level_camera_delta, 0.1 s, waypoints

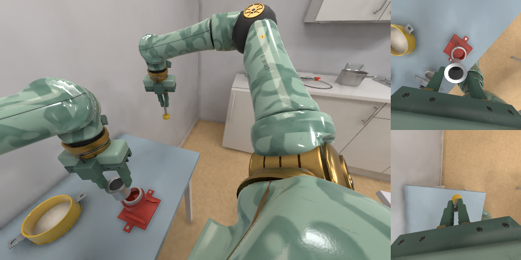R -132 261 532, 0 98 21, 100 1 -2, 10. L -201 308 190, 1 100 -1, 100 -1 6, 52. Base. Head -56 37. Camera 516, 0 61 80, 100 0 0

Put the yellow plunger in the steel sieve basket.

R500500500501499499497 L504524524501505501494 B499500500
